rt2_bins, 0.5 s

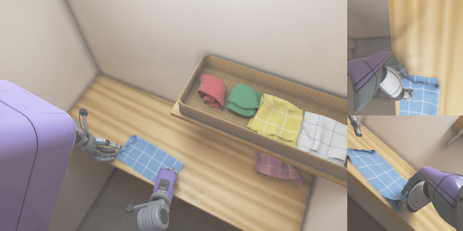R 377 -36 824, 25 5 -97, 94 21 26, 14, tips 15 32 124, 21 61 125, 4 62 125, -13 62 122. L 394 189 847, 41 -66 -63, 34 -53 78, 35, tips 14 -22 124, 21 -72 125, 4 -72 125, -13 -72 122. Base. Camera 183 -213 1748, 42 26 -87, 44 -90 -5

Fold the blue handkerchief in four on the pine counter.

0 123 127 130 121 155 127 179 128 123 128 128 133 128 128 135 128 128 134 128 121 137 155 128 128 128 156 128 129 128 128 127 128 128 127 128 128 128 128 128 128 128
